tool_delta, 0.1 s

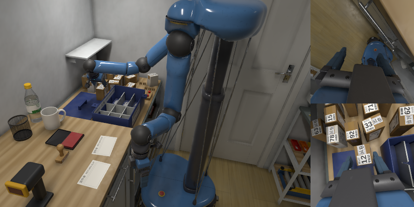R -333 695 1314, 9 81 57, 98 2 -18, 64. L -19 759 624, 0 100 0, -38 0 93, 94. Base. Camera 1639, 3 53 85, 100 -6 0

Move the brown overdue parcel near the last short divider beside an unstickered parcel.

R523495498508493517516 L499500500 B500500500
